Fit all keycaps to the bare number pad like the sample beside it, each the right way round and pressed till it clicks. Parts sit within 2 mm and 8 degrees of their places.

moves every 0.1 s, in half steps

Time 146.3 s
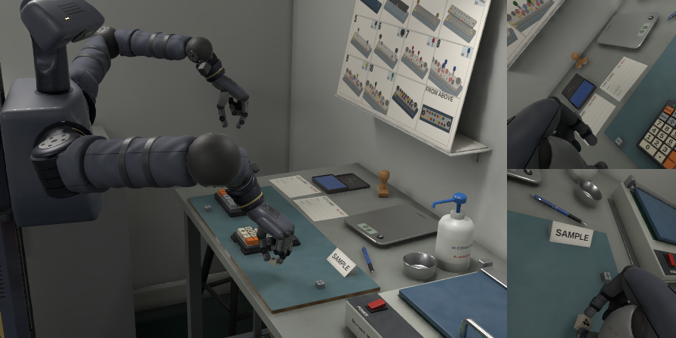C521 R512683586493600502596507473006t515532624i515560626m507544572r490541564l478539558e483599518 L486642704492600500400492498011t515472625i515435626m506456574r490460566l479461559e394593741

R486488567502410500500e494490492
R486500567502410500500t500502500e498496498
R486502567502410500500e502498508
R486500567502410500500e505490516
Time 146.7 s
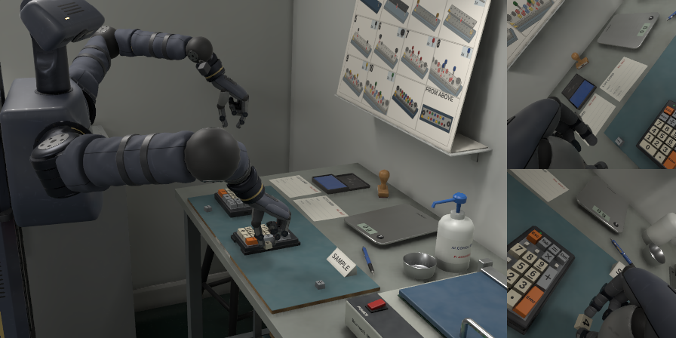C521 R509680602493600497589507546006t515532625i516560625m507544572r490541564l478539558e483597518 L486642704492600500400492498011t515472625i515435626m506456574r490460566l479461559e394593741

R486500565502412502500
R488500561502418502500
R489500555502426502500
R491500553502432500500e516514533
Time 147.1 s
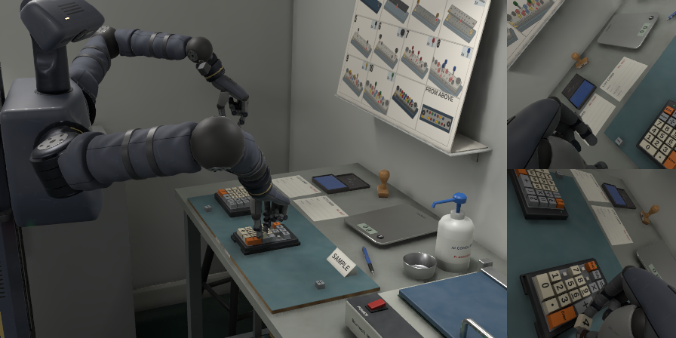C521 R506680615495600494547508588005t515532625i516560625m507544572r490541564l478539558e485594525 L486642704492600500400492498011t515472625i515435626m506456574r490460566l479461559e394593741

R491500553502434500500e521558523
R489502551500432502500e523584523
R489502549500430502500
R489500551500426500500
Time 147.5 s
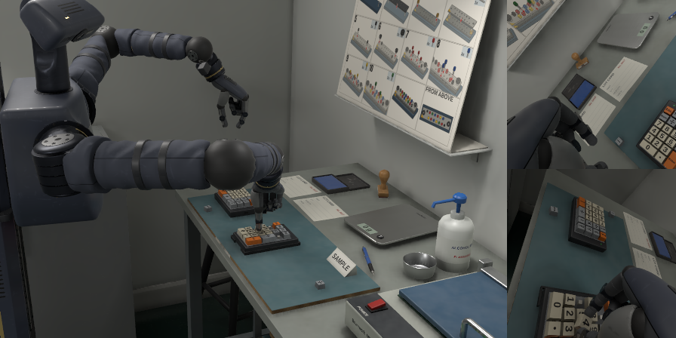C521 R504680626497600492499508600005t515532625i516560625m507544572r490541564l478539558e490608532 L486642704492600500400492498011t515472625i515435626m506456574r490460566l479461559e394593741

R489506545502438500500
R492514531502458500500
R497514514500480500500
R500506504500492500500
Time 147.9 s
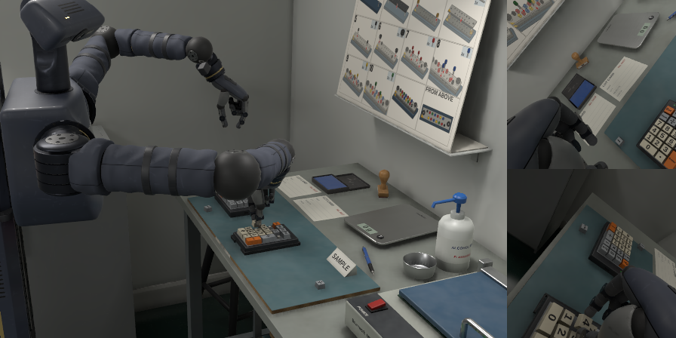C521 R502682633499600492466507594005t515532625i516560625m507544572r490541564l478539558e492616541 L486642704492600500400492498011t515472625i515435626m506456574r490460566l479461559e394593741

hold
hold
R498504498500500498500
R498508498498500498500i500499500
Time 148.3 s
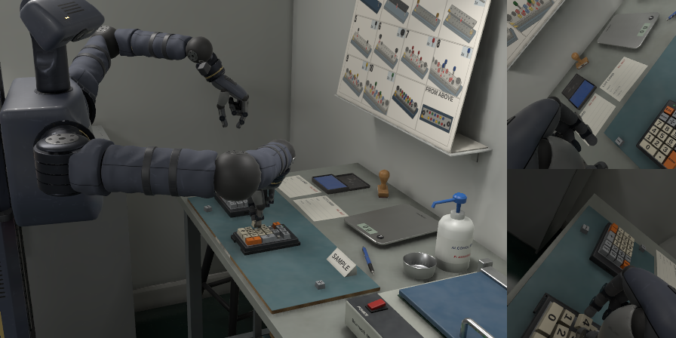C521 R502682633499600492465507594005t515532625i516560625m507544572r490541564l478539558e492616541 L486642704492600500400492498011t515472625i515435626m506456574r490460566l479461559e394593741

R500506498498500498500t500501500
Rt500499500i500501500
Rt500497500i500502500
Rt500496500i500504500
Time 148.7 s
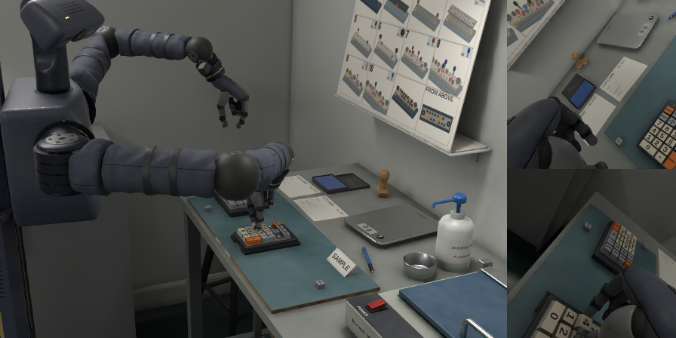C521 R502684633501600491465508593007t515531625i516561625m507544572r490541564l478539558e492616542 L486642704492600500400492498011t515472625i515435626m506456574r490460566l479461559e394593741

Rt500495500i499505500
Rm500500501r500500501l500500501
hold
hold
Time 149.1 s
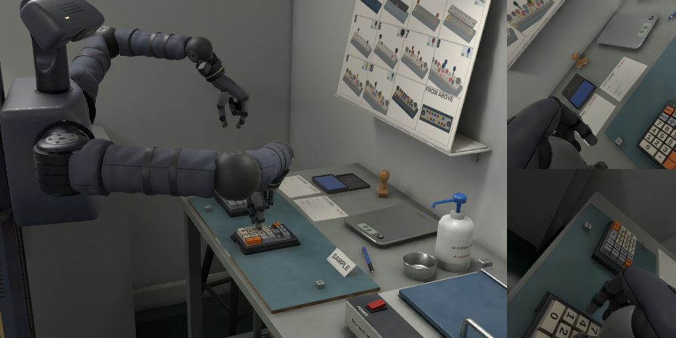C521 R502684633501600491465508593014t515526625i515566625m507544573r490541565l478539559e492616542 L486642704492600500400492498011t515472625i515435626m506456574r490460566l479461559e394593741

R498492502508500502500t500500499i500501500m499500501r500500501
R498484506518500505500
R495486512528500506500e494528470
R491494519531500508500e492536472
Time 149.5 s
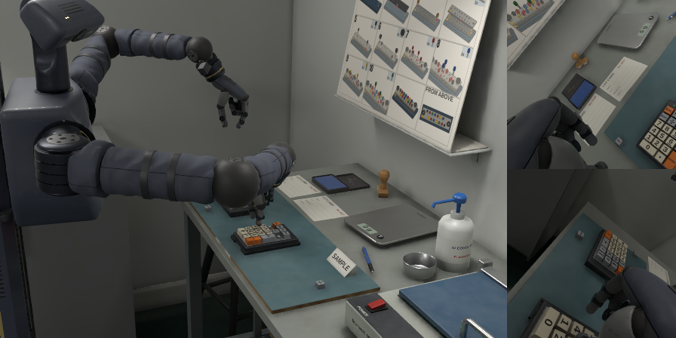C521 R502681635498600503465496594014t515526624i515567625m506544574r490541566l478539559e491619538 L486642704492600500400492498011t515472625i515435626m506456574r490460566l479461559e394593741

R493502514522500507500e495530484
R498506508
R500514502
R500520498
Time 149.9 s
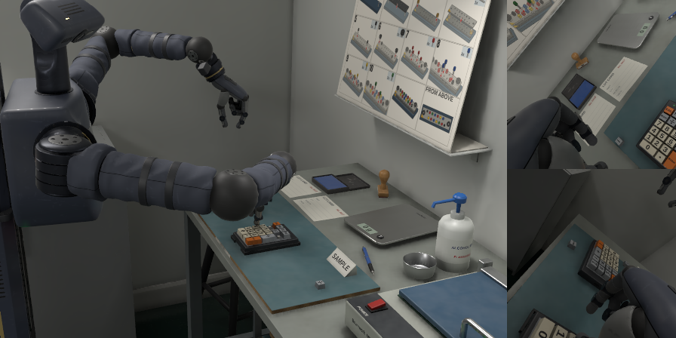C521 R501682638495599513465486593014t515526624i515567625m506544574r490541566l478539559e491624536 L486642704492600500400492498011t515472625i515435626m506456574r490460566l479461559e394593741

R502526496
R502534494t500500501
R500532496
R498532498t499497502
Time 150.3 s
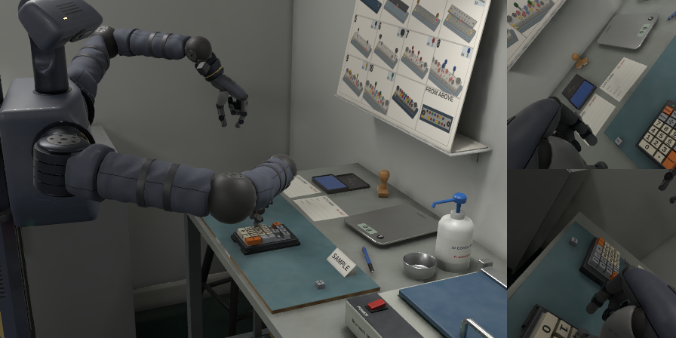C521 R501683637496599513466486593010t516531623i515567625m506544574r490541566l478539559e490625535 L485641704492600501400492498011t515472625i515435626m506456574r490460566l479461559e394593741

Rt499494503
hold
R498528500t498492503
R498514500t498491502
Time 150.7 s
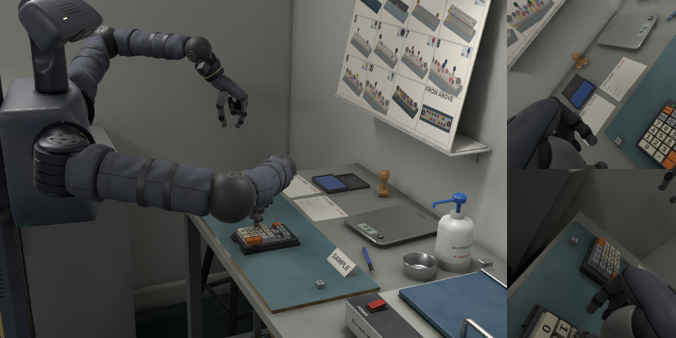C521 R501683636496599513466486593009t516531624i515567625m506544574r490541566l478539559e490624536 L485641704492600500400492498011t515472625i515435626m506456574r490460566l479461559e394593741

R500496498t499495501i500498499
R509486481t499495501i500499500
R523482458500500498500
R540486429496500496500t500501500e489486457
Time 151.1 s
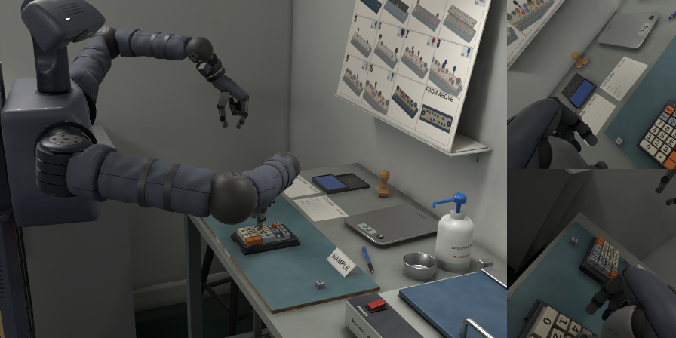C521 R503681633496599512465487593014t514526625i515566625m506544574r490541566l478539559e490624532 L486642705492600500400492498011t515472625i515435626m506456574r490460566l479461559e394593741

R552494409492500497500e487486453
R560500398490500497500e485486451
R560502396490500497500e483492453
R560498396490500497500e483494459
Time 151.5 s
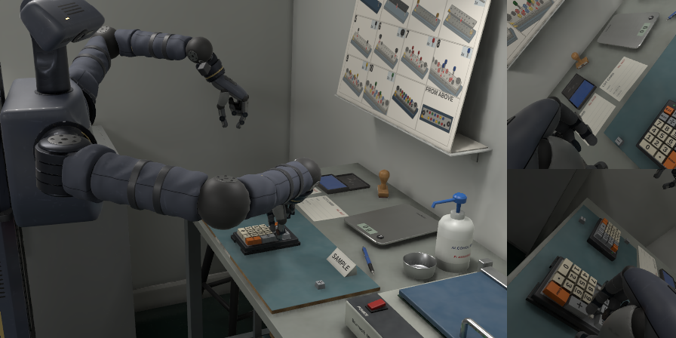C521 R516681612498600506465494594013t515527625i515566625m506544574r490541566l478539559e486621521 L486642704492600500400492498011t515472625i515435626m506456574r490460566l479461559e394593741

R560498396490500497500e486496467
R560504396490500497500e486494471
R560508398490500497500e491494481
R556516404490502497500e493502486
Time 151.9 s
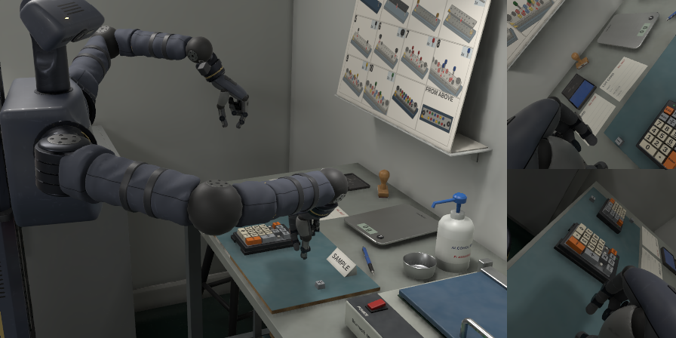C521 R529681589501600499465501594013t515527625i515566625m506544574r490541566l478539559e483620515 L486642704492600500400492498011t515472625i515435626m506456574r490460566l479461559e394593741

R549526413492502497500e498506492
R536528436494500498500
R524520462496500498500
R509512483
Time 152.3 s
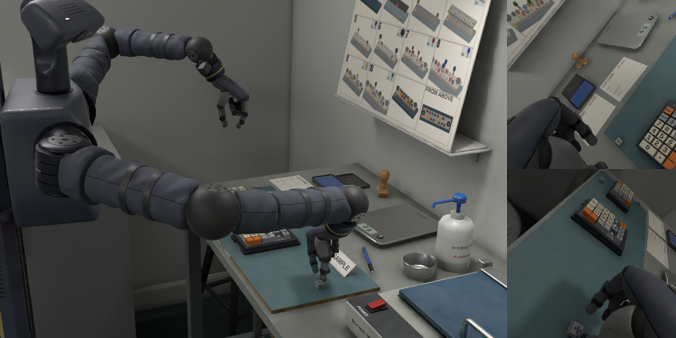C521 R537686575502600495466506594013t515527625i515566625m506544574r490541566l478539559e483622514 L486642704492600500400492498011t515472625i515435626m506456574r490460566l479461559e394593741

hold
R500500500
hold
R500502502
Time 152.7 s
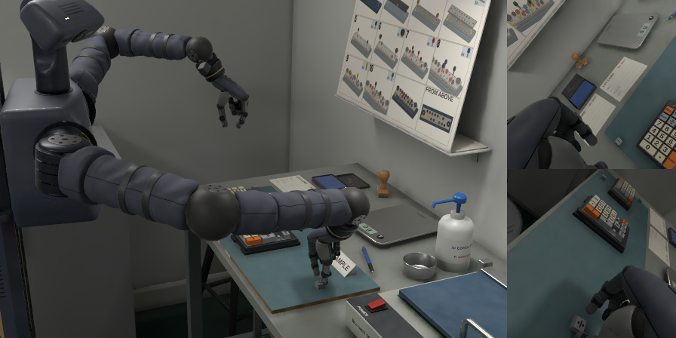C521 R537687574503600494466506594013t515527625i515566625m506544574r490541566l478539559e483622514 L486642704492600500400492498011t515472625i515435626m506456574r490460566l479461559e394593741

R500514500500498500500
R500526500t500506500i500496500
R500522500t500507500i500495500
R500510502t500507500i500495500
